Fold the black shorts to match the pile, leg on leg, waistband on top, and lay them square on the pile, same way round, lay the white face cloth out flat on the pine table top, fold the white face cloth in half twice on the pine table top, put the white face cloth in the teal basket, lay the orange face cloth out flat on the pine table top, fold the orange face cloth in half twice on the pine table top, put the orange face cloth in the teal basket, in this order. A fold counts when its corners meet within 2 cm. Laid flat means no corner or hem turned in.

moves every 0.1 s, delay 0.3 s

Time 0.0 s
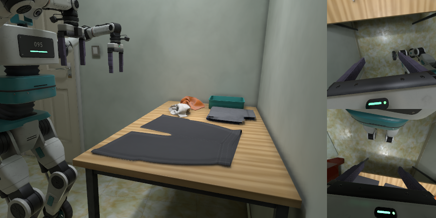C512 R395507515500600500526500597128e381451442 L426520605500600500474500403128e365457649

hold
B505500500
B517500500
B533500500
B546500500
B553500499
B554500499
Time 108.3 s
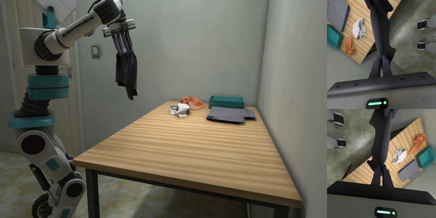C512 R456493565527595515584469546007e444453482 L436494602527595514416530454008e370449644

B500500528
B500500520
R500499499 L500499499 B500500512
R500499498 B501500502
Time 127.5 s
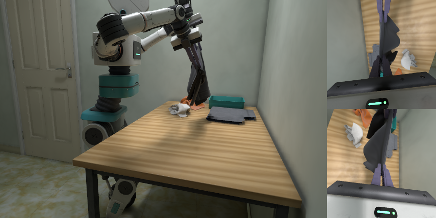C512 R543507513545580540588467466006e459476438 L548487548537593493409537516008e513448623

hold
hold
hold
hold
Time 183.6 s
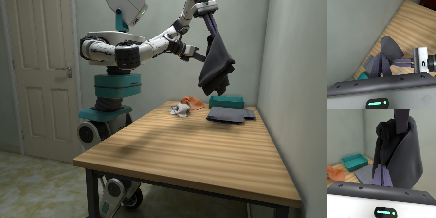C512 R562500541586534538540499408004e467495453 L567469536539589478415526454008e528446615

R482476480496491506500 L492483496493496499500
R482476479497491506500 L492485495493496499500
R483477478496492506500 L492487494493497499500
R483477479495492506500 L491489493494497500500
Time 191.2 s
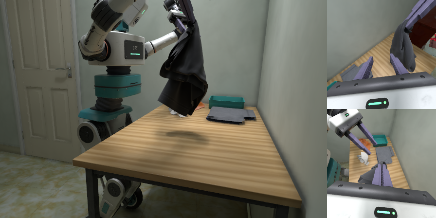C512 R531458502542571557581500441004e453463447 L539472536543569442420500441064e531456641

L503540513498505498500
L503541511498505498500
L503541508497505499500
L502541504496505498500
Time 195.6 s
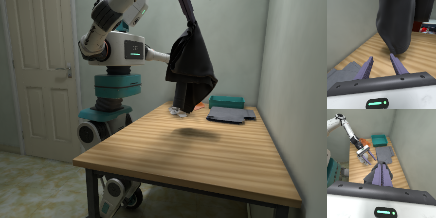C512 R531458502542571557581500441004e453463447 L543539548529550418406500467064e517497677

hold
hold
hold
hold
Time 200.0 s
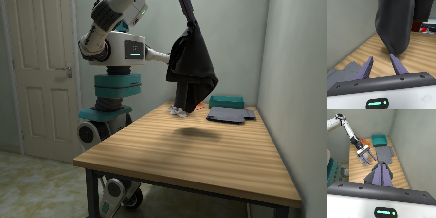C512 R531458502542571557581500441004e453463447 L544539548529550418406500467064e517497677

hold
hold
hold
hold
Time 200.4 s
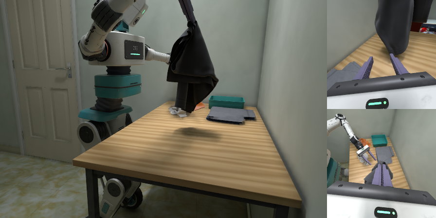C512 R531458502542571557581500441004e453463447 L544539548529550418406500467064e517497677

hold
hold
hold
hold
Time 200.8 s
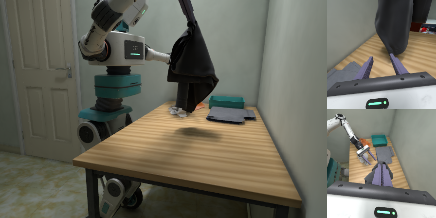C512 R531458502542571557581500441004e453463447 L544539548529550418406500467064e517497677

hold
hold
hold
hold
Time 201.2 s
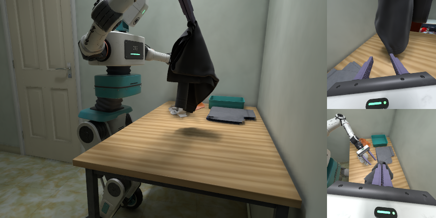C512 R531458502542571557580500441004e453463447 L544539548529550418406500467064e517497677

hold
hold
hold
hold
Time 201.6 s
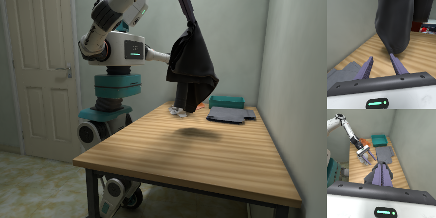C512 R531458502542571557580500441004e453463447 L543539548529550418406500467064e517497677

hold
hold
hold
hold
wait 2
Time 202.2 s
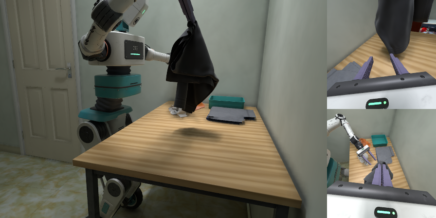C512 R531458502542571557580500441004e453463447 L544539548529550418406500467064e517497677

hold
hold
hold
hold
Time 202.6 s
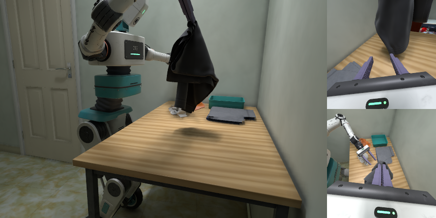C512 R531458502542571557580500441004e453463447 L543539548529550418406500467064e517497677

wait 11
R499499500500499499500 L500500500500501500500
R499499500499497498500 L500500499500502500500
R499499499499495498500 L500500498500503500500
R498499499498494497500 L500501497499505500500
R497499500497493496500 L501501497499506500500
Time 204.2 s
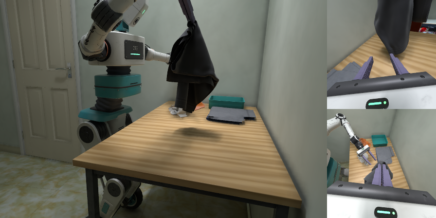C512 R531458502542571557581499442004e453463447 L544539548528550418405500468064e517497677

R497498500497492495500 L501501497499506500500
R497498500497491495500 L500501496499506500500
R497499499497491495500 L500501496499507500500
R496498499497490495500 L501501496499507500500
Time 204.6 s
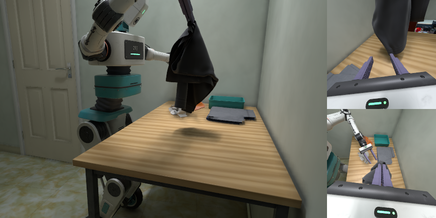C512 R530458501540571558586493450004e453464447 L544539546522549416403500475064e518496677

R496498499497490495500 L502501497499506500500e505491496
R497498500497491495500 L501501497499506500500
R497499500497491495500 L501500496499506500497
R497498499497491495500 L501501496499507500500
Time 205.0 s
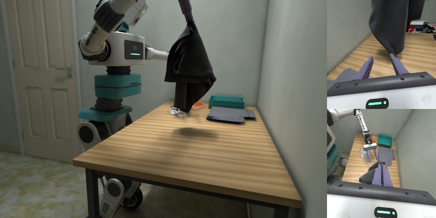C512 R529457501536571560592484464004e455464448 L544540544513548413401499484064e519494676

R497498499497491495500 L501501497499507500500
R496499499497491495500 L501501497498506500500
R496499500497491495500 L501501496498506500500e503507496
R497499500497491495500 L501501496499507500500
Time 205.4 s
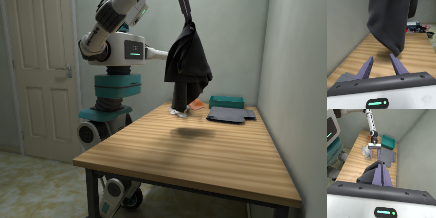C512 R528457501533572561594475477004e456464448 L545540543505546412400499494061e521493674

R497499499497491496500 L501501496499507500500
R497498499497491496500 L500501496499507500500
R497498499497491495500 L500501496499506500500
R497499499497491495500 L501501497499506500500
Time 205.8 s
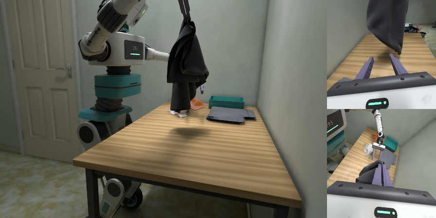C512 R526456501530572562594468492004e457464449 L545541541496544411400499504061e523496672

R496499499497491495500 L501501497499506500500
R497498500497491495500 L501501496498506500500
R497498500497491495500e500495502 L501501496498507500500
R497499500496491495500 L501501496499507500500
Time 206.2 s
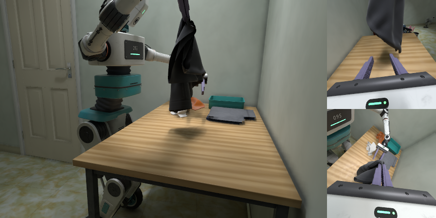C512 R525456500527574562592461507004e458463450 L545541540487543411401499514061e524500668

R496499499497491495500e496492500 L501501496499506500500
R496499499497491495500e496493500 L501501496499506500500
R497498498497491495500e499494502 L501501497499506500497
R497498500497491495500 L501501496499506500500
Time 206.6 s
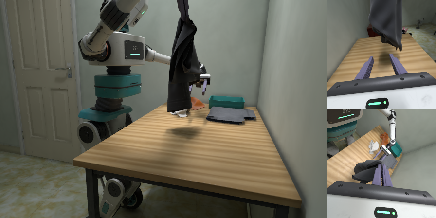C512 R524456500524575562587455522004e459462451 L546542538478541412403499524061e526504664

R497499500497491495500e497493501 L501501496499506500500
R496499499497491495500 L500501496499507500500
R496498499497491496500e497494502 L501501497499507500500
R497499499497492496500e499495502 L501501497499506500500
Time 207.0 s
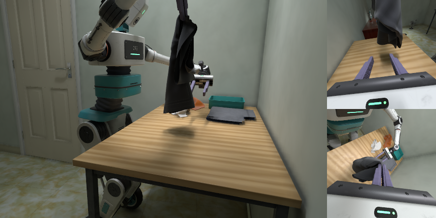C512 R522455500521576561579450535004e458459452 L546542536469539413406499533058e529506660

R498499500497494496500 L500501497499504500500
R498499500498495497500e498495501 L500500498499503500500
R499498500499496499500 L501500499500502500500
L501500499500501500500
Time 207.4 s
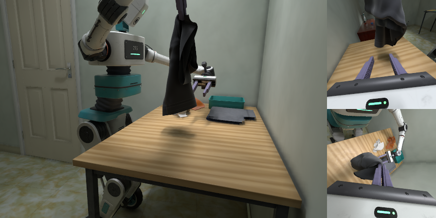C512 R521455499518578560571447547004e457457452 L547542535461538416409500542058e531508654

L500500499
hold
hold
hold
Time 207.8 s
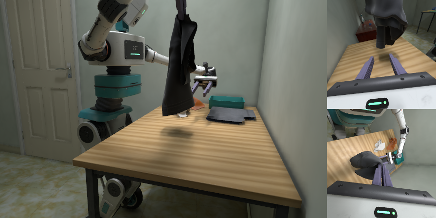C512 R521455499517579559567447551004e457455453 L547543534459537417410500545058e532508651

hold
hold
hold
hold
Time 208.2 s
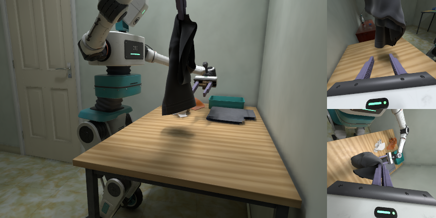C512 R521455499517579559568447551004e457455453 L547542534459537417410500545058e532509652

hold
hold
hold
hold
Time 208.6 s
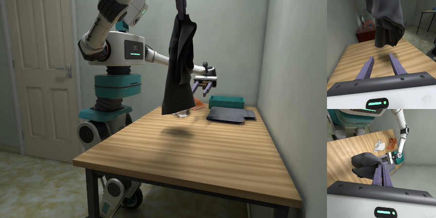C512 R521455499517579559568447551004e457455453 L547542534459537417410500544058e532509652

hold
hold
hold
hold
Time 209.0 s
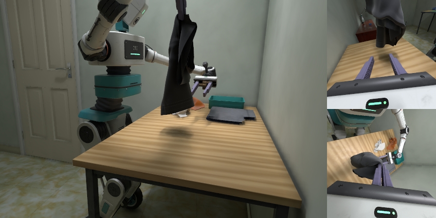C512 R521455499517579559568447551004e457455453 L547542534459537417410500544058e532509652

hold
hold
hold
hold
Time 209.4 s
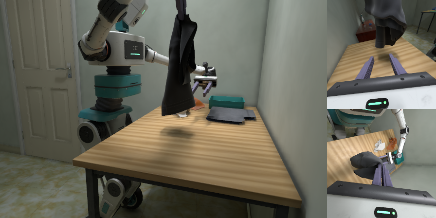C512 R521455499517579559568447551004e457455453 L547542534459537417410500544058e532509652

hold
hold
hold
hold
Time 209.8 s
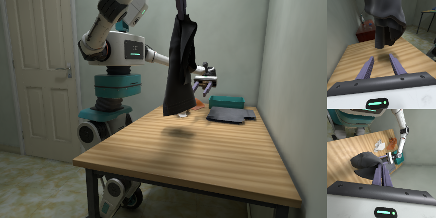C512 R521455499517579559568447551004e457455453 L547542534459537417410500544058e532509652

hold
hold
hold
hold
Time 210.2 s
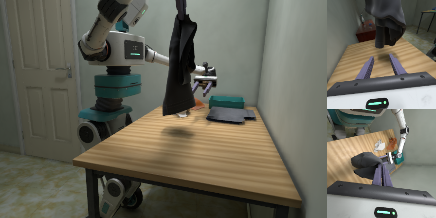C512 R521455499517579559568447551004e457455453 L547542534459537417410500544058e532509652

hold
hold
hold
hold
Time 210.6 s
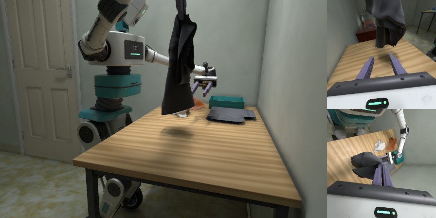C512 R521455499517579559568447551004e457455453 L547542534459537417410500544058e532509652

hold
hold
hold
hold
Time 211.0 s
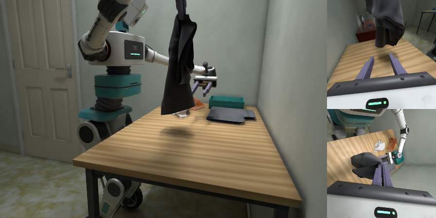C512 R521455499517579559568447551004e457455453 L547542534459537417410500544058e532509652

hold
hold
hold
hold
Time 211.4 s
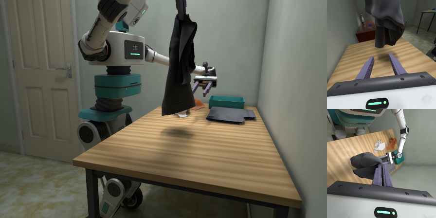C512 R521455499517579559568447551004e457455453 L547542534459537417410500544058e532509652

hold
hold
hold
hold
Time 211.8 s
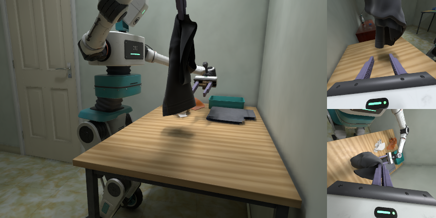C512 R521455499517579559568447551004e457455453 L547542534459537417410500544058e532509652

hold
hold
hold
hold
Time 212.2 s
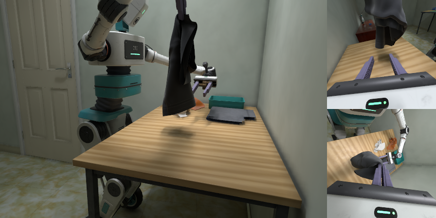C512 R521455499517579559568447551004e457455453 L547542534459537417410500544058e532509652

hold
hold
hold
hold
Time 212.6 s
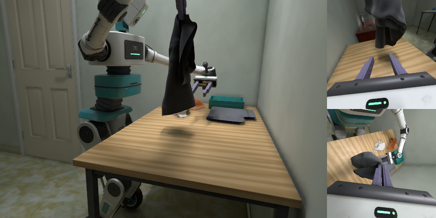C512 R521455499517579559568447551004e457455453 L547542534459537417410500544058e532509652

hold
hold
hold
hold
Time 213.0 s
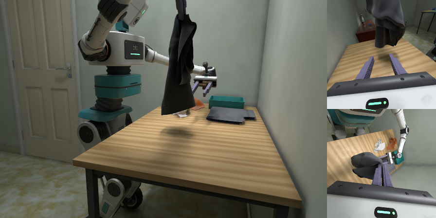C512 R521455499517579559568447551004e457455453 L547542534459537417410500544058e532509652

hold
hold
hold
hold
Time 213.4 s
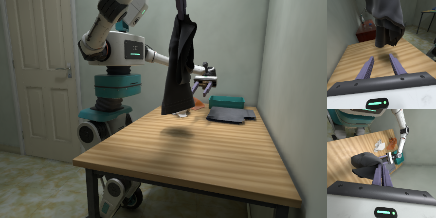C512 R521455499517579559568447551004e457455453 L547542534459537417410500544058e532509652

hold
hold
hold
hold
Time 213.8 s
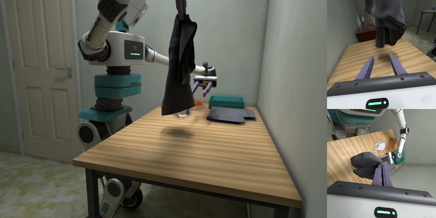C512 R521455499517579559568447551004e457455453 L547542534459537417410500544058e532509652

hold
hold
hold
hold
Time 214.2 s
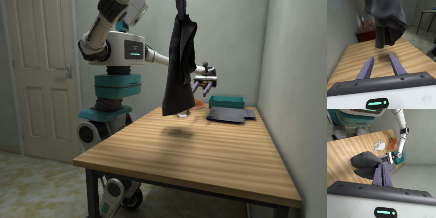C512 R521455499517579559568447551004e457455453 L547542534459537417410500544058e532509652

hold
hold
hold
hold
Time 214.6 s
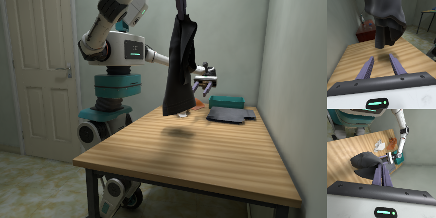C512 R521455499517579559568447551004e457455453 L547542534459537417410500544058e532509652

hold
hold
hold
hold
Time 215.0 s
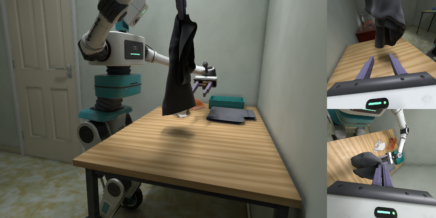C512 R521455499517579559568447551004e457455453 L547542534459537417410500544058e532509652

hold
hold
hold
hold
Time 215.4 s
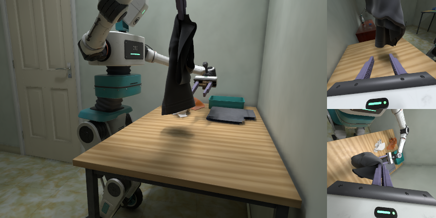C512 R521455499517579559568447551004e457455453 L547542534459537417410500544058e532509652

hold
hold
hold
hold
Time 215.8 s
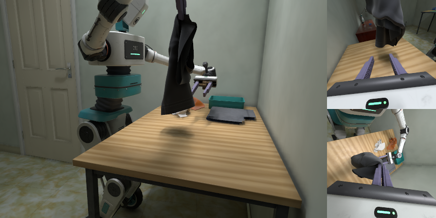C512 R521455499517579559568447551004e457455453 L547542534459537417410500544058e532509652

hold
hold
hold
hold
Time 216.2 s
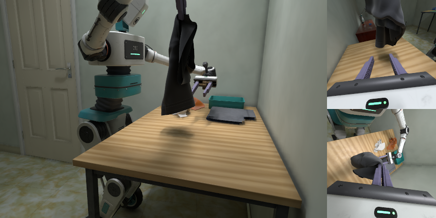C512 R521455499517579559568447551004e457455453 L547542534459537417410500544058e532509652

hold
hold
hold
hold
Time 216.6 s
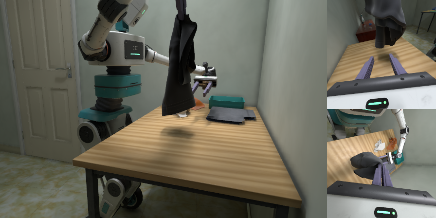C512 R521455499517579559568447551004e457455453 L547542534459537417410500544058e532509652

hold
hold
hold
hold
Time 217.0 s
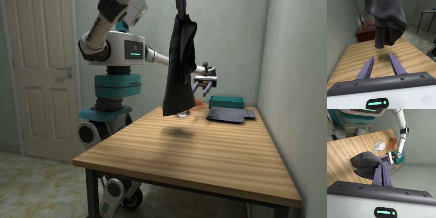C512 R521455499517579559568447551004e457455453 L547542534459537417410500544058e532509652

hold
hold
hold
hold
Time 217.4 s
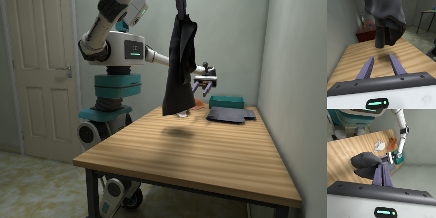C512 R521455499517579559568447551004e457455453 L547542534459537417410500544058e532509652

hold
hold
hold
hold
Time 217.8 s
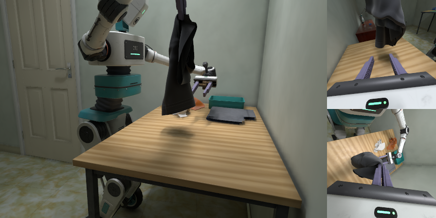C512 R521455499517579559568447551004e457455453 L547542534459537417410500544058e532509652

hold
R500500499501502500500 L499500499500498500500
R501500499501503500500 L498500498500497500500
R502499498501503501500 L497500498500496500500
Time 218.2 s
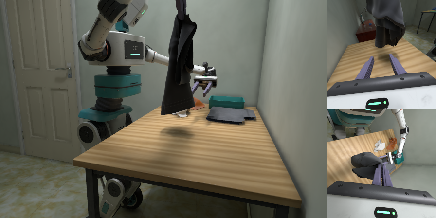C512 R521455499517579559568447551004e457455453 L547542534459537417410500544058e532509652

R503499498501504501500 L497500497500495500500
R503499499501505501500 L496501496499494500500
R503499498501505501500 L496500496499494500500
R503499498501505502500 L496500496500494500500
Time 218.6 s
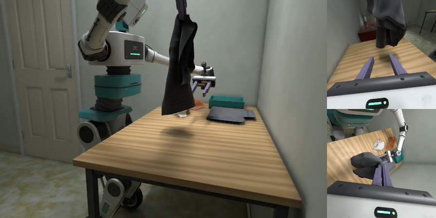C512 R521455499519578559570447548004e456455453 L546542533463537415408500540058e531508653

R503499498501505502500 L496500496500494500500e498495507
R503499499501506501500 L496500496499494500500
R503499498501506501500 L496499497499494500500
R503499498501505501500 L496500496500494500500
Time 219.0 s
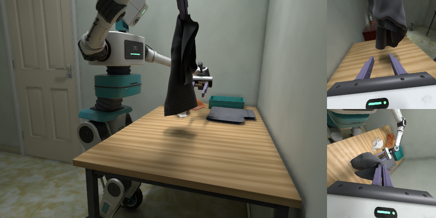C512 R523455498521578558575448542004e456455452 L544543531471537412405500531058e529508657

R503499498501505501500 L496500496500493500500
R503500498501505501500 L496500496499494500500
R503500498501505502500 L496500496499494500500
R503500498501505502500 L496500496500494500500
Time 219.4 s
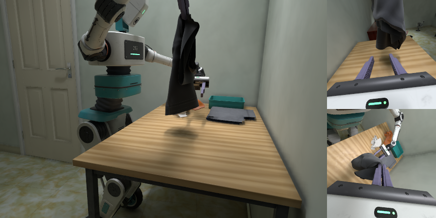C512 R524455497525578557579449535004e455455452 L542543530480536409402501522058e528507660

R503499498501505501500 L496499496500494500500
R503499498501505501500e496497499 L496500496499494500500
R503499498501506501500 L496500496499494500500
R503499499501506501500 L496500496500494500500
